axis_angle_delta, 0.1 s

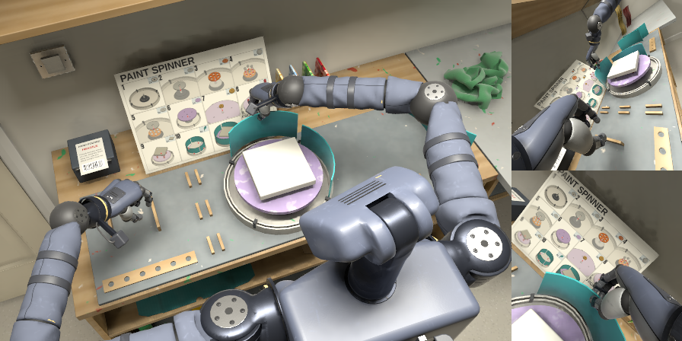R 675 -9 158, 6 6 -100, 97 24 7, 0, tips 17 45 122, 21 58 124, 4 54 122, -10 40 66, -21 39 60. L 458 346 190, 16 -19 -97, -62 74 -25, 10, tips 15 -30 124, 15 -66 126, 6 -44 74, -10 -40 66, -21 -39 60. Base. Camera -208 246 1199, 56 -15 -82, -30 -95 -3

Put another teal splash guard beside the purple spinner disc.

right position: -0.1 -0.2 -0.2; rotation: -0.07 -0.70 0.71 0.7; thumb: 0.1 1.7 -0.8; index: -0.1 -0.9 -0.3; middle: 0.0 -0.5 -0.3; ring: 0.0 0.0 0.0; little: 0.0 0.0 0.0
left position: 0.0 0.0 0.0; gripper: 1.1; thumb: 0.0 0.0 0.0; index: 0.0 0.0 0.0; middle: 0.0 0.0 0.0; ring: 0.0 0.0 -0.1; little: 0.0 0.0 0.0
base: 0.0 0.0 0.0
